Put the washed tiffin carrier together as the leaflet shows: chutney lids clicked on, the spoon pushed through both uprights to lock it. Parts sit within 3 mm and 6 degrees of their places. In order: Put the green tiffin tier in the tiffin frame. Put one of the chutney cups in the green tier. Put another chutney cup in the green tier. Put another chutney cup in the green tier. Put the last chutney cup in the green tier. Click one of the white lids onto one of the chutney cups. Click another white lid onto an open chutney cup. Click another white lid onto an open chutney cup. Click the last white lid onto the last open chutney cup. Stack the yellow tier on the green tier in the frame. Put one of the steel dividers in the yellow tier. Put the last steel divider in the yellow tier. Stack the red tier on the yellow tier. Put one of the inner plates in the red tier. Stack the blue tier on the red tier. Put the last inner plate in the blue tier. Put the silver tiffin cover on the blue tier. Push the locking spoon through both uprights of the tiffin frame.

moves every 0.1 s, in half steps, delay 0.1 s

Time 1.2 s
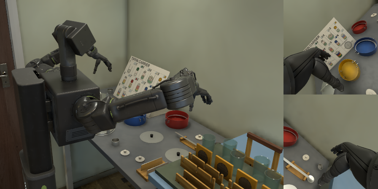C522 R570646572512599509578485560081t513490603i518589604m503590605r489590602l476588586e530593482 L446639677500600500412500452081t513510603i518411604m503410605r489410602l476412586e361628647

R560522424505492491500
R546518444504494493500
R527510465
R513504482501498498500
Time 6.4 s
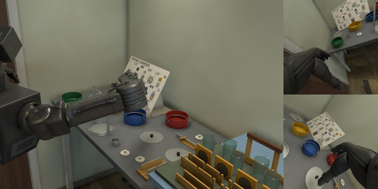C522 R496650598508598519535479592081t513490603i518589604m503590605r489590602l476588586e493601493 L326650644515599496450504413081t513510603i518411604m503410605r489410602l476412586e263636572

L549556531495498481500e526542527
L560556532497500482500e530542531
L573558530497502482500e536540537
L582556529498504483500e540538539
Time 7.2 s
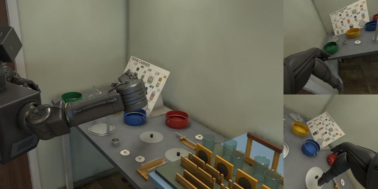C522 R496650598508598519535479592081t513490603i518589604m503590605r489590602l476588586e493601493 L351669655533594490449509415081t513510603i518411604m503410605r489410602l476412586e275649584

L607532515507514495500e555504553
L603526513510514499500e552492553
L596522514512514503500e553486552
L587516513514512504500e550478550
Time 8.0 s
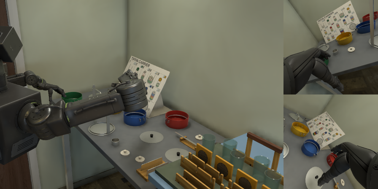C522 R497650598508598519535479592081t513490603i518589604m503590605r489590602l476588586e493601493 L383678661529596496435517425081t513510603i518411604m503410605r489410602l476412586e293645602

L532500521519508511500e533456531
L523496520517506510500e527458525
L513494521517504510500e521462519
L508492518516504509500e519468515
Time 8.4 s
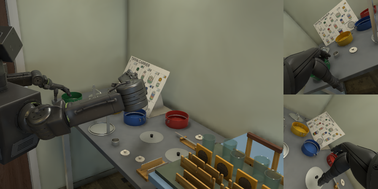C522 R497650598507598519535479592081t513490603i518589604m503590605r489590602l476588586e493601493 L388678666522597506431520431081t513510603i518411604m503410605r489410602l476412586e298638607

L503492518514504508500e515474511
L501494514511502509500e513476510
L500494512508502507500e512484507
Le507490504
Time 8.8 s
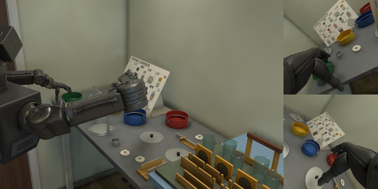C522 R496650597507598519535479592081t513490603i518589604m503590605r489590602l476588586e493600493 L389677669517598513428521434081t513510603i518411604m503410605r489410602l476412586e300633609

L498496503503500502500
L498498499
hold
hold
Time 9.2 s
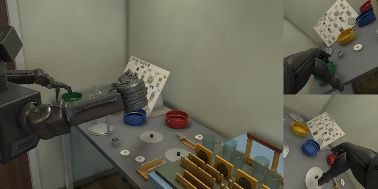C522 R496650598507598519535479592081t513490603i518589604m503590605r489590602l476588586e494600493 L389677670516598515428521434081t513510603i518411604m503410605r489410602l476412586e301631610

hold
hold
hold
L499498497
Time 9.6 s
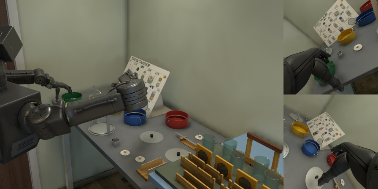C522 R497650598507598519535479592081t513490603i518589604m503590605r489590602l476588586e494600493 L389677670516598515428522434081t513510603i518411604m503410605r489410602l476412586e301631610

hold
hold
L491498520501502498500t500497501i500504501m500504500r500504500l500503502
L482498547501504498500t500491501i500509501m500509500r500510500l500507504
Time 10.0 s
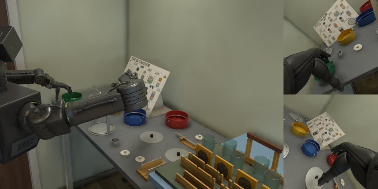C522 R497650597507598519535479592081t513490603i518589604m503590605r489590602l476588586e494600493 L389677670516598515428522434081t513510603i518411604m503410605r489410602l476412586e301631610

L471498578501504498500t500488501i500512501m500512500r500512500l500509504
L466498598502504497500t500489500i500512500m500512500r500512500l501510504
L463506603502506497500t500489500i500511500m500512500r500512500l501509503
L466516598504506498500t500488500i500511500m500512500r500512500l500510502
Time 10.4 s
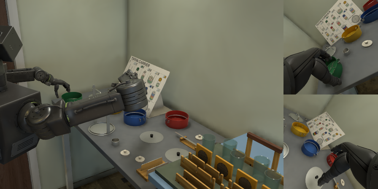C522 R496650598508598519535479592081t513490603i518589604m503590605r489590602l476588586e494600493 L384677684518597514426523436061t513498604i518425605m503424605r490424602l477423591e305632611

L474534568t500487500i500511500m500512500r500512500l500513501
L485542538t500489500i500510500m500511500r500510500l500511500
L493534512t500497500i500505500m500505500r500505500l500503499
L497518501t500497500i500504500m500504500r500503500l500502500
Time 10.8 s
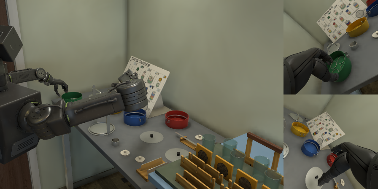C522 R497650598507598519535479592081t513490603i518589604m503590605r489590602l476588586e494600493 L380683696519597515425524438034t513484605i518438606m503438605r490438602l477437592e314636613

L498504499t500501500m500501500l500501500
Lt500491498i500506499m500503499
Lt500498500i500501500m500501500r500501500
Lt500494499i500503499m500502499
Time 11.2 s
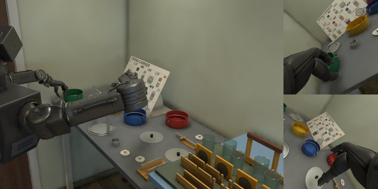C522 R496650597507598519535479592081t513490603i518589604m503590605r489590602l476588586e494600493 L380684696519597515425524438026t513481604i518443605m503441605r490439602l477438592e315638613

L499492497500498500500t500502500i500497500m500499500
L499470506500494500500t500501500i500498500
L497440517500486500500
L496410530500480500500e516454509
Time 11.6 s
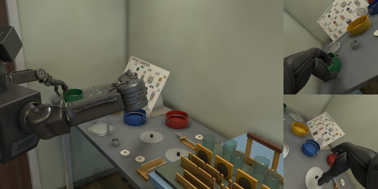C522 R496650598507598519535479592081t513490603i518589604m503590605r489590602l476588586e494600493 L380682697518597515426524437027t513480604i518441605m503440605r490440602l477438592e315637613

L496396535500476500500e520444509
L495404532500478500500
L496426523501482498500
L498456511
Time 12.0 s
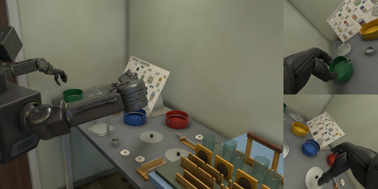C522 R497650597507598519535479592081t513490603i518589604m503590605r489590602l476588586e493601493 L379665703516597517435524427028t513481604i518441605m503440605r490440602l477438592e318628615

L498480503502496501500
hold
hold
hold
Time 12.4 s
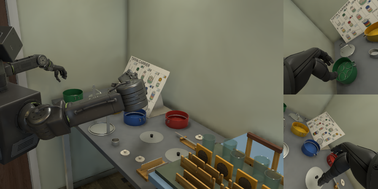C522 R496650598507598519535479592081t513490603i518589604m503590605r489590602l476588586e493601493 L379662704516597518438524426028t513481604i518441605m503440605r490440602l477438592e319626616

R499500497 L500500496
R499508497e500510504 L499508497e506510501
R499524497e500526504 L499524497e506526501
R499544497e500544504 L499544497e506544501
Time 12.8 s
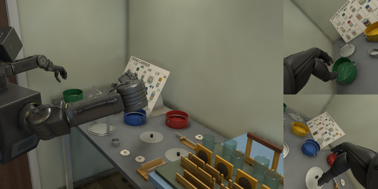C522 R496651597507598519535479592081t513490603i518589604m503590605r489590602l476588586e493601493 L379663704516597518438524426028t513481604i518441605m503440605r490440602l477438592e319626616

R498558499e501556505 L499558497e504556500
R498560499e501556505 L499558497e504556500
R499554497e500552504 L499552497e504552500
R499550497e500550504 L499546497e504552500
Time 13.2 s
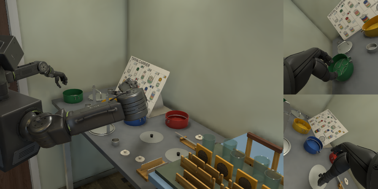C522 R496661598507598519534479592081t513490603i518589604m503590605r489590602l476588586e494609493 L379673704516597518438524426028t513481604i518441605m503440605r490440602l477438592e319635615

R499540497e498548503 L500538496e504548500
R499526497e498536503 L500526496e506536501
L499510497
hold
